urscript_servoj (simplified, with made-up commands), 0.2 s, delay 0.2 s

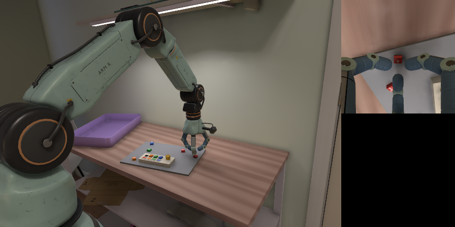R joints 0 46 85 0 41 -145, 556 4 38, 0 0 -100, -83 56 0, 23, tips 0 -19 132, 17 10 133, -17 9 133. Torso joints 269. Base. Camera -174 -452 476, 75 59 -29, 60 -80 -7
servoj([-0.0086, 0.7970, 1.4756, -0.0058, 0.7229, -2.5317])
rq_move(214)
set_thumb([0.000, -0.019, 0.132])
set_index([0.017, 0.010, 0.133])
set_middle([-0.017, 0.009, 0.133])
set_torso([0.269])
set_base([0.000, 0.000, 0.0000])

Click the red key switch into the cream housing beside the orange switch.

servoj([-0.0096, 0.8213, 1.4750, -0.0065, 0.6991, -2.5215])
rq_move(215)
set_middle([-0.017, 0.009, 0.132])
